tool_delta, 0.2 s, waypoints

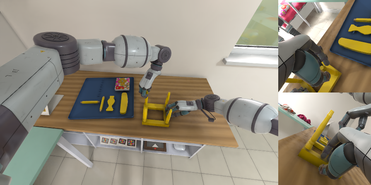R 207 650 429, -56 82 6, -82 -57 7, 19, tips 21 38 153, 30 77 154, 6 78 155. L 50 531 518, 9 98 15, 57 -17 80, 17, tips 21 -40 153, 34 -77 154, 9 -77 154. Base. Head 6 46. Camera 685, 0 72 70, 100 0 0

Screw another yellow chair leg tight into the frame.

R501495505501501501485t500500500i500500500m500491497 L502499501501510441499t500499500i500500500m500500500 B500500500
